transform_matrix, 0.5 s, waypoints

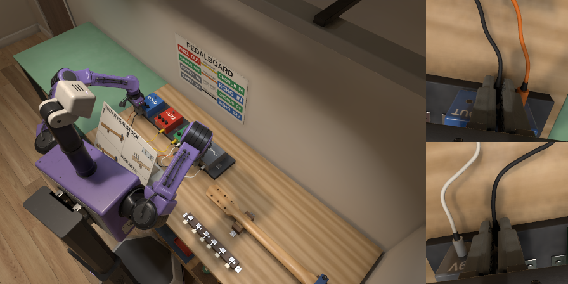R 476 -98 904, -1 0 -100, 19 98 0, 11. L 565 354 904, -1 0 -100, 19 98 -1, 11. Base. Camera -172 -672 2214, 49 35 -80, 57 -82 -1
right matrix: -0.982 0.189 -0.007 0.476 0.189 0.982 0.001 -0.098 0.007 0.000 -1.000 0.904; gripper: 0.011
left matrix: -0.981 0.192 -0.014 0.565 0.192 0.981 -0.005 0.354 0.013 -0.007 -1.000 0.904; gripper: 0.011
base: 0.000 0.000 0.000

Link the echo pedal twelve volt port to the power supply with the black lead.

right matrix: -0.982 0.189 0.002 0.490 0.189 0.982 0.000 -0.101 -0.002 0.001 -1.000 0.905; gripper: 0.000
left matrix: -0.982 0.191 -0.007 0.578 0.191 0.982 -0.005 0.351 0.006 -0.007 -1.000 0.904; gripper: 0.000
